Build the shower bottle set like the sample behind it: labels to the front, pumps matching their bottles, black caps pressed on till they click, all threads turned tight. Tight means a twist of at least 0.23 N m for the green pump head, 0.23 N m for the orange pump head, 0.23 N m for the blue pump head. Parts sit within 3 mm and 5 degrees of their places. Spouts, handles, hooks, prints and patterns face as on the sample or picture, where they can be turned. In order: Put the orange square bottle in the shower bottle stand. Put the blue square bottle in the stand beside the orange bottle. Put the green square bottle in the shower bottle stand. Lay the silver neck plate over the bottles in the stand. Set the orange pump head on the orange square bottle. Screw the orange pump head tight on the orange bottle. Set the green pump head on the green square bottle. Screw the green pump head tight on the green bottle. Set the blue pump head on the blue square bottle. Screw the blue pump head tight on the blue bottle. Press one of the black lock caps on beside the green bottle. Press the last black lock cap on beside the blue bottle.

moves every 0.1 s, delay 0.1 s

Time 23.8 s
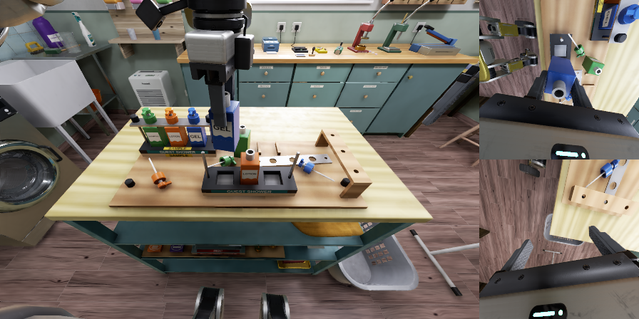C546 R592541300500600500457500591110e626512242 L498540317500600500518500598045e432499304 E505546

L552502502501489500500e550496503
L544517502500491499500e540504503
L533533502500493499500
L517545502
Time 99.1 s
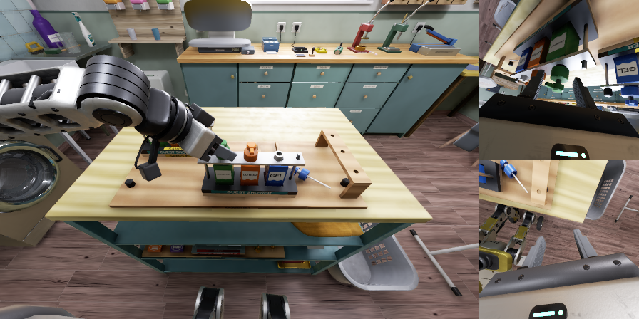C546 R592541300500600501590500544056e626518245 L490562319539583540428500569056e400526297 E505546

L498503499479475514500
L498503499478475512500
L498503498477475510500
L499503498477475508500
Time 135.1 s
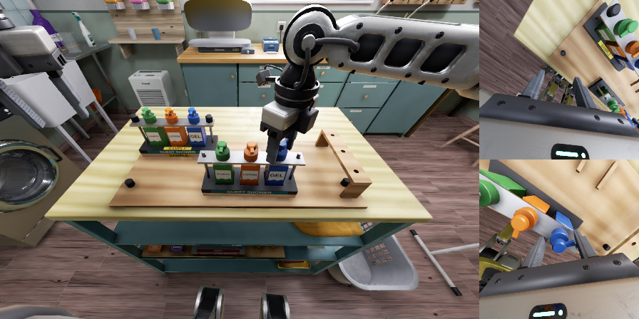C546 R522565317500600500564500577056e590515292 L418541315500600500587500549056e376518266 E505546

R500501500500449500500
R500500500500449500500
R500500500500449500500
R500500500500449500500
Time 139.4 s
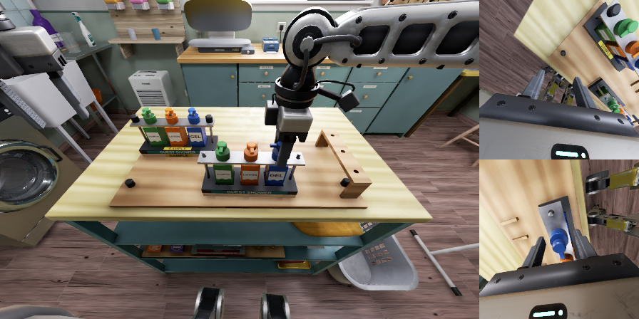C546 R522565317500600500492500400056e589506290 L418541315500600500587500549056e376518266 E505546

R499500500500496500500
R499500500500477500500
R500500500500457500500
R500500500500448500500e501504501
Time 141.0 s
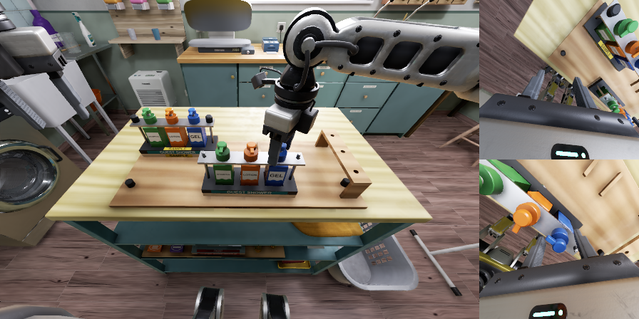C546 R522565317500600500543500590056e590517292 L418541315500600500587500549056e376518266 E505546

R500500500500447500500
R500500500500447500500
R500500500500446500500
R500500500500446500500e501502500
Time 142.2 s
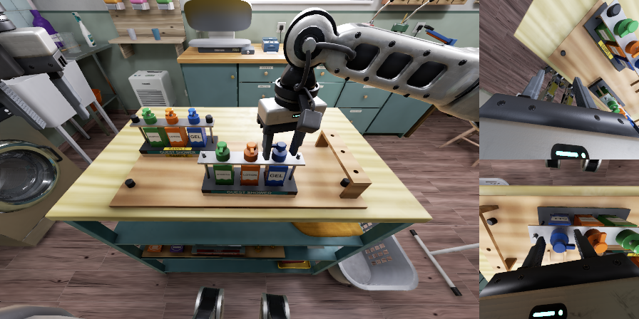C546 R522565317500600500409500459056e589524294 L418541315500600500587500549056e376518266 E505546

R500500500500449500500
R500500500500464500500
R500500500500481500500
R500500500500492500500
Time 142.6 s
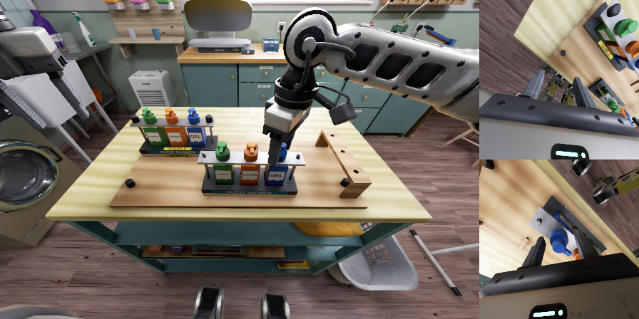C546 R522565317500600500442500418056e589524294 L418541315500600500587500549056e376518266 E505546

hold
hold
R500500500500500500473
hold
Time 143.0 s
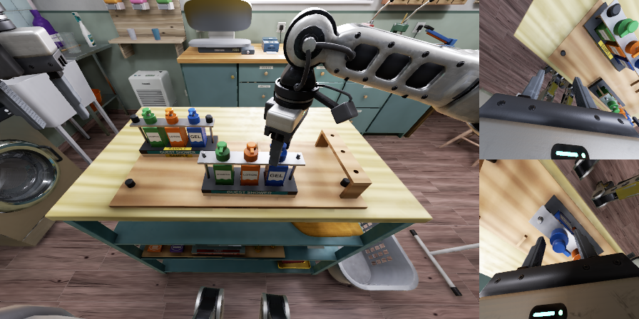C546 R522565317500600500446500416053e589524294 L418541315500600500587500549056e376518266 E505546

hold
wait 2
R500500500500501500495
hold
hold
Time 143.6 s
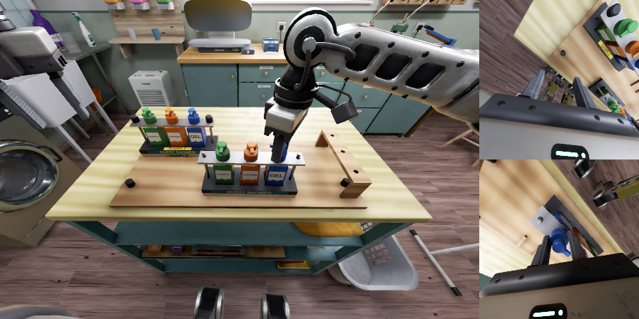C546 R522565317500600500446500416033e589524294 L418541315500600500587500549056e376518266 E505546

R500500500500521500490
R500500500500543500500
R500501500500550500500
R500501500500551500500
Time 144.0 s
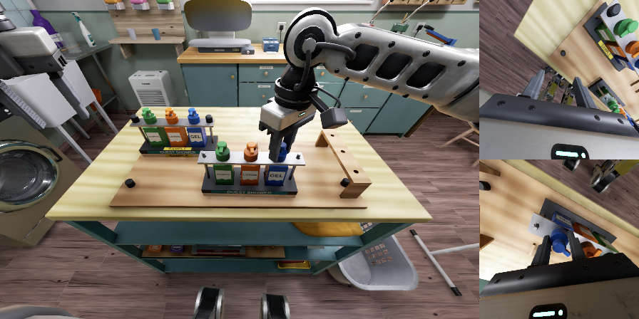C546 R522565317500600500412500453033e589523294 L418541315500600500587500549056e376518266 E505546

R500501500500551500500
R500501500500551500500
R500501500500551500500e500493499
R500501500500551500500
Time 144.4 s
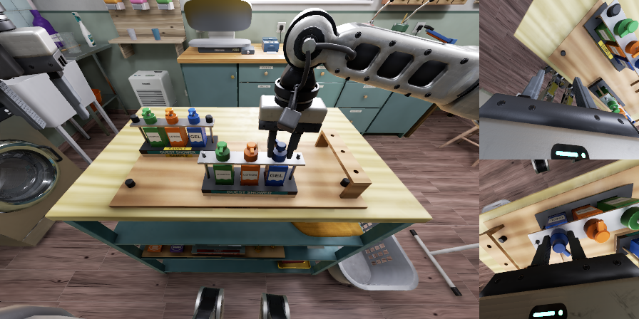C546 R522565317500600500404500528033e589521293 L418541315500600500587500549056e376518266 E505546

R500501500500551500500
R500501500500551500500
R500501500500551500500
R501501500500552500500
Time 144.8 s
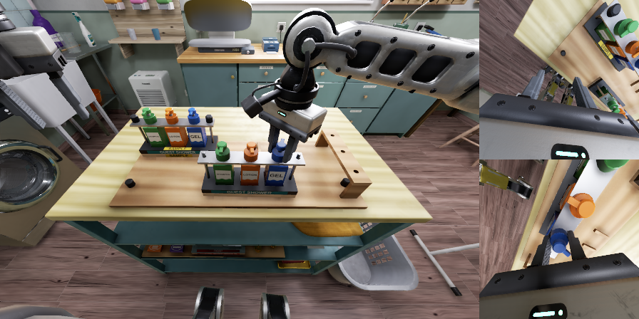C546 R522565317500600500442500582033e590520293 L418541315500600500587500549056e376518266 E505546

R501501500500552500500
R501501500500551500500e499493499
R500502500500551500500
R500502500500551500500
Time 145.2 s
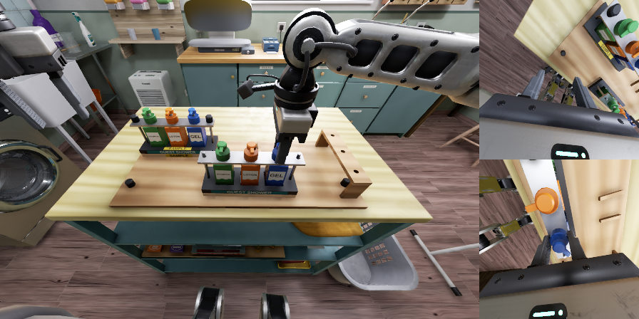C546 R522565317500600500516500599033e590518293 L418541315500600500587500549056e376518266 E505546

R500502500500551500500
R500502500500551500500
R500502500500551500500
R500502500500551500500e501493498
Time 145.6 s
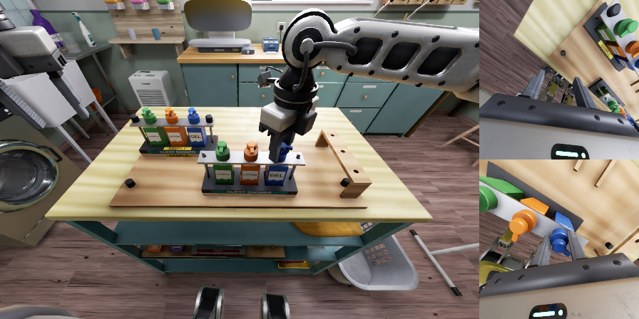C546 R522565317500600500581500559033e590516292 L418541315500600500587500549056e376518266 E505546

R500502500500551500500
R500502500500551500500
R500502499500551500500
R500502499500548500500
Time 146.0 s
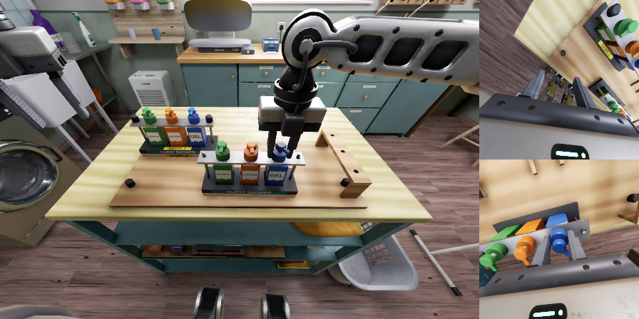C546 R522566317500600500597500476033e589513291 L418541315500600500587500549056e376518266 E505546

R500502500500535500500
R500502500500519500500
R500502500500508500500
hold
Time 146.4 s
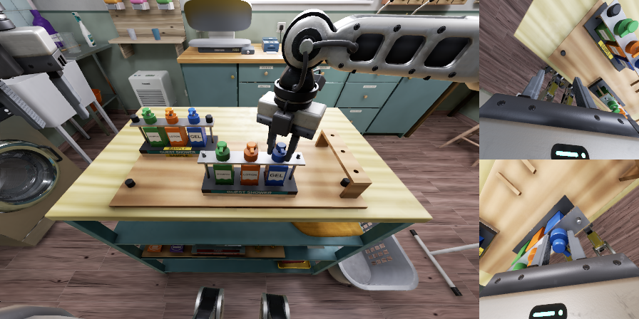C546 R522566317500600500584500446033e589512291 L418541315500600500587500549056e376518266 E505546

hold
R500501500
R500500500500502500523
hold
hold
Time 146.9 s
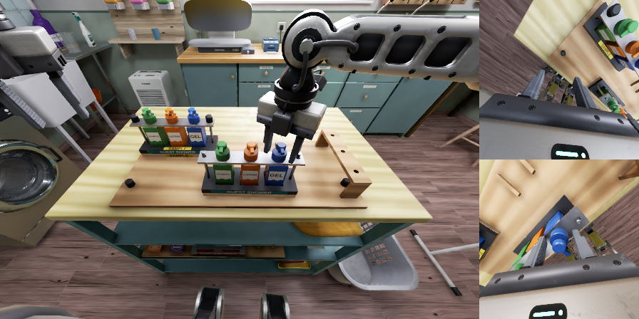C546 R522566317500600500583500445056e589512291 L418541315500600500587500549056e376518266 E505546

hold
hold
hold
R501481499 L501514501500500500486
R505463498500498500500 L502529502
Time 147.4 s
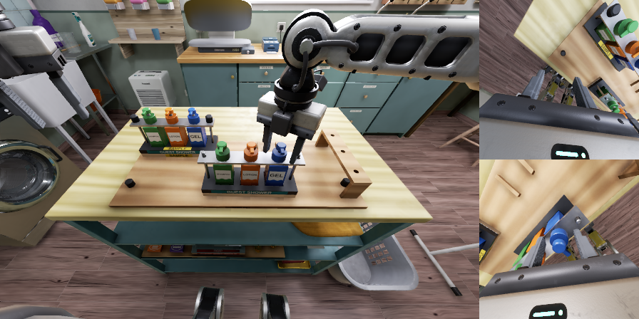C546 R522563317500600500583500444056e589510291 L418543315500600500587500549050e376519265 E505546

R518461496500492500500 L502539502
R531469493500486500500 L503544503
R540481491500483500500e531497477 L504546504
R543490489500482500500 L503547503
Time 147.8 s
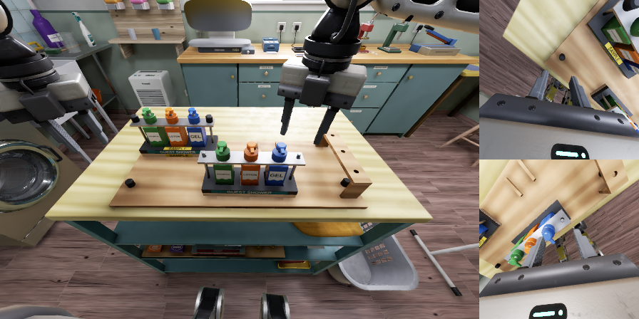C546 R534549314500600500592500460056e598506283 L419562316500600500587500549042e374524263 E505546

R543494489500482500500 L503546503500500500500
R543494490500482500500 L503544503
R543494490499481499500 L502536503
R543494489499481499500 L501525502
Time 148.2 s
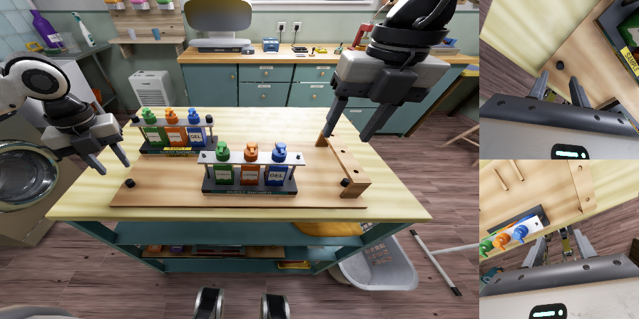C546 R551546310500600501599500483056e609509274 L421579317500600500587500549042e374527263 E505546

R543494489500481500500 L501513501
R543494490500481500500 L501505500
R543494490500482500500
R543494490500482500500
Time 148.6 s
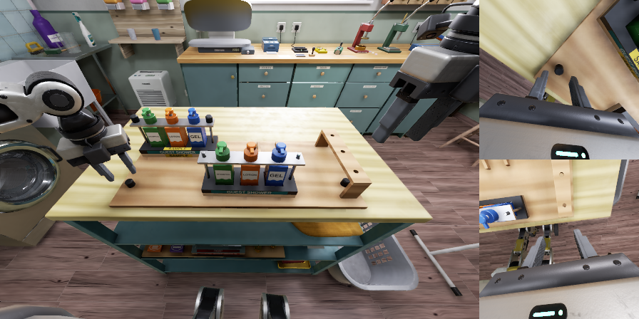C546 R572543305499600500599501515056e621515258 L421584318500600500587500549042e374529263 E505546

R542494490500482499500
R540495490500482499500e510506474
R532496492500485500500e507501478 Le501496499
R522497495500490500500e504498484
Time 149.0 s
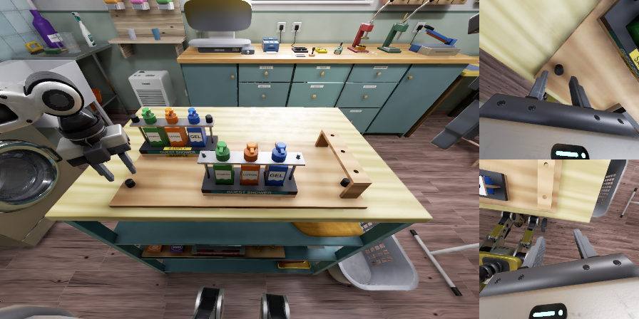C546 R589541301499600500592501540056e626518247 L421584318500600500587500549042e374528263 E505546

R511498498500495499500
R504499499
hold
hold
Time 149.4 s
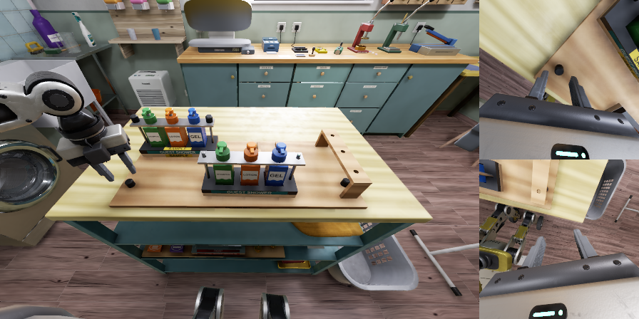C546 R593541300500600500590500544056e626518245 L421584318500600500587500549042e374528263 E505546

L500513500
L499525500
L499524500
L500516500
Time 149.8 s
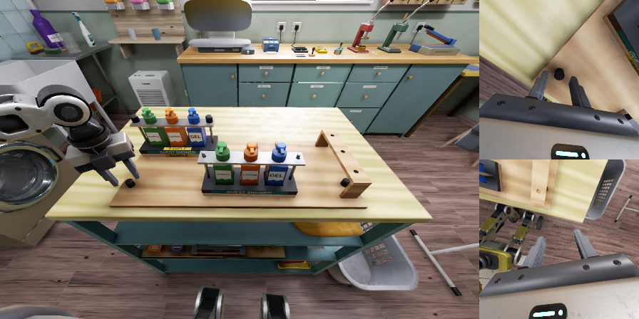C546 R592541300500600500590500544056e626518245 L421591318500600500587500549042e374529263 E505546

L501509500
hold
hold
L500500500500500500474
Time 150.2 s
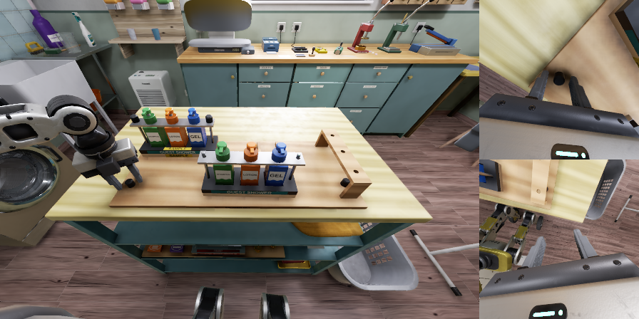C546 R592541300500600500590500544056e626518245 L421594318500600500587500549042e374530264 E505546

hold
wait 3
L500500500500500500495
hold
hold
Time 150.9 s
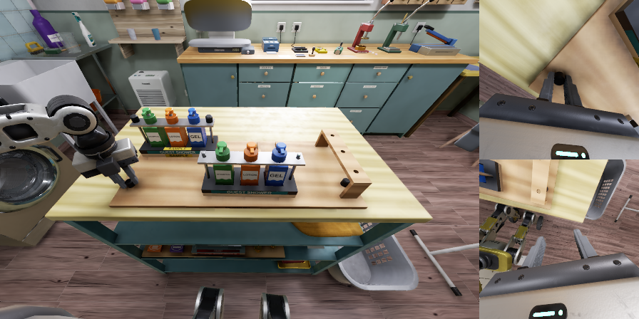C546 R592541300500600500590500544056e626518245 L421594318500600500587500549020e374530264 E505546

L500487500500500500490
L501473500
R500500500 L509463500
L519460500
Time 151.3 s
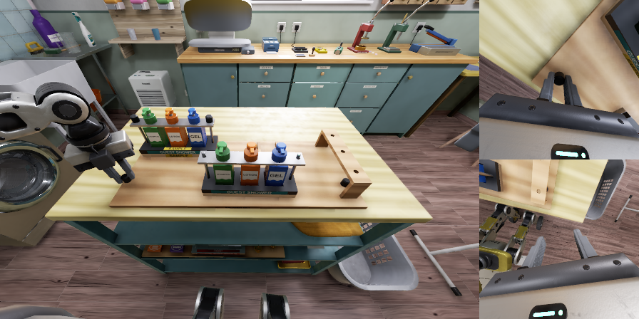C546 R592541300500600500590500544056e626518245 L422584318500600500587500549020e374528264 E505546

L534467501e511487524
L547476501500501500500e518484534
L552481500500502500500
L552482500
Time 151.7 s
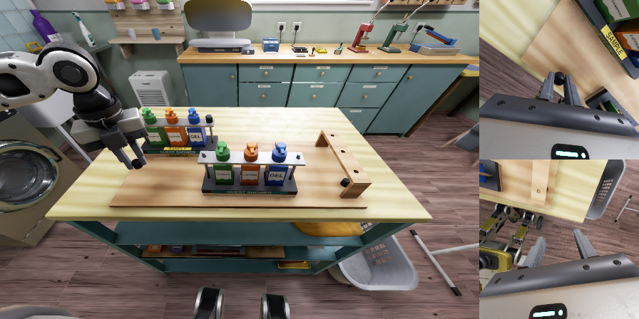C546 R592541300500600500590500544056e626518245 L438573318500600500588500548020e379523273 E505546

L552482501500501499500
L553482501500502499500
L553482500e539482533
L550483501500501500500e540480528
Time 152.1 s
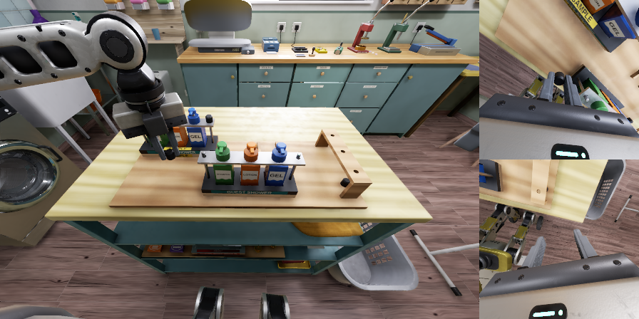C546 R592541300500600500590500544056e626518245 L461565318500600500589500546020e392517290 E505546

L540486501500501500500
L529490500
L516495500
L506498500
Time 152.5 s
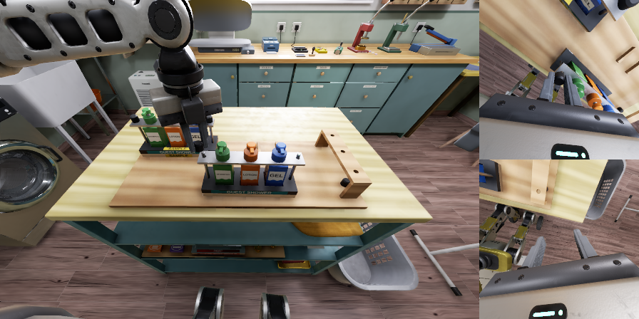C546 R592541300500600500590500544056e626518245 L477559318500600500589500545020e408511300 E505546

hold
hold
hold
hold
L500505500
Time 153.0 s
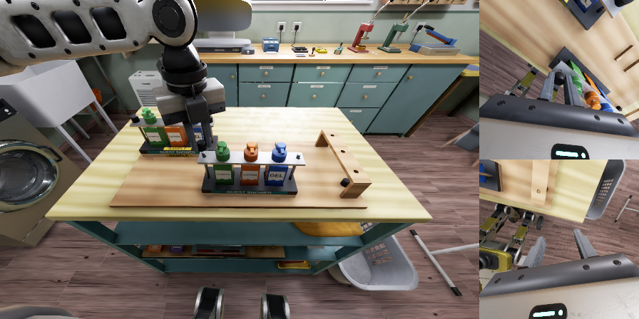C546 R592541300500600500590500544056e626518245 L478559318500600500589500545020e408511300 E505546

L500510500
L500511500
L500508501
L500505500
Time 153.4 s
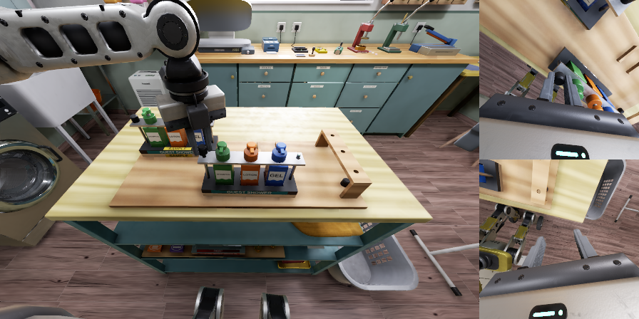C546 R592541300500600500590500544056e626518245 L478563318500600500589500545020e408512300 E505546

L500502500
hold
hold
L500504500
L500509500
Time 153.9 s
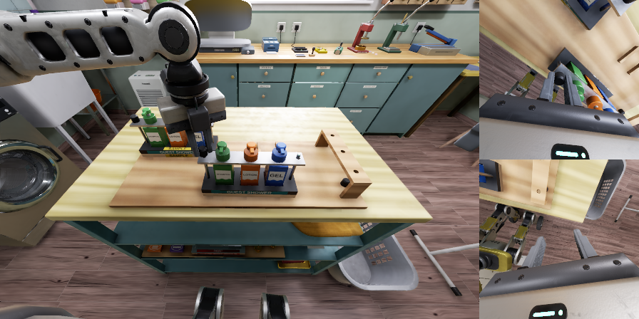C546 R592541300500600500590500544056e626518245 L478564318500600500589500545020e408513300 E505546

L500511500
L500511500
L500514500499501500500
L500515500
